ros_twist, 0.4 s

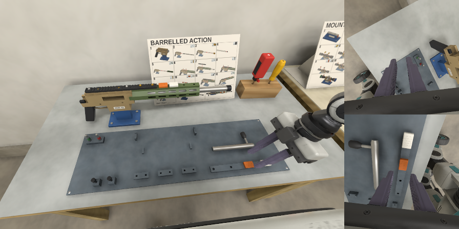R 308 -305 878, 0 34 -94, -100 0 0, 38. L 351 400 1064, 31 0 -95, 89 -34 29, 22. Base. Head -6 51. Camera 146 -8 1343, 63 -6 -78, -10 -99 0

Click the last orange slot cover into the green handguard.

right_twist: {linear: {x: -0.005, y: -0.004, z: -0.020}, angular: {x: 0.00, y: 0.00, z: 0.00}}
right_gripper: {position: 0.038}
left_twist: {linear: {x: 0.000, y: 0.000, z: 0.000}, angular: {x: 0.00, y: 0.00, z: 0.00}}
left_gripper: {position: 0.022}
cmd_vel: {linear: {x: 0.000, y: 0.000}, angular: {z: 0.000}}
head: {pan: 0.00, tilt: 0.00}
